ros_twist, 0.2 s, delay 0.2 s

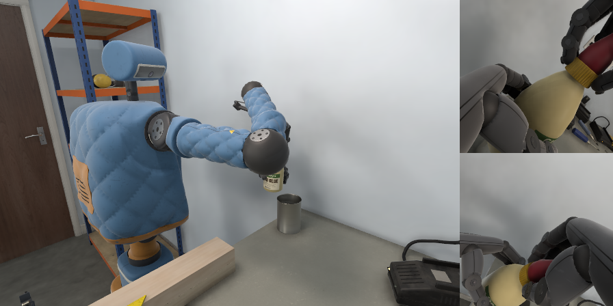R 364 -366 288, 0 0 -100, 99 -13 0, 24, tips 15 26 123, 25 67 124, 6 67 124, -14 43 56. L 361 -367 194, -50 -82 -26, -86 52 0, 59, tips 17 -9 124, 27 -84 125, 6 -85 125, -16 -87 121. Camera -316 -900 522, 64 72 -27, 74 -67 -5

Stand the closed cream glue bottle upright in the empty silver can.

right_twist: {linear: {x: 0.000, y: -0.002, z: 0.000}, angular: {x: 0.01, y: -0.01, z: 0.28}}
right_gripper: {position: 0.008}
right_thumb: {thumb_x: -0.004, thumb_y: -0.005, thumb_z: 0.008}
right_index: {index_x: 0.000, index_y: 0.000, index_z: 0.000}
right_middle: {middle_x: 0.000, middle_y: 0.006, middle_z: 0.004}
right_ring: {ring_x: 0.000, ring_y: 0.000, ring_z: 0.000}
left_twist: {linear: {x: 0.000, y: 0.000, z: 0.000}, angular: {x: 0.00, y: 0.00, z: 0.00}}
left_gripper: {position: 0.066}
left_thumb: {thumb_x: 0.003, thumb_y: 0.023, thumb_z: 0.000}
left_index: {index_x: 0.003, index_y: -0.021, index_z: 0.000}
left_middle: {middle_x: 0.000, middle_y: -0.019, middle_z: 0.000}
left_ring: {ring_x: -0.003, ring_y: -0.023, ring_z: 0.000}
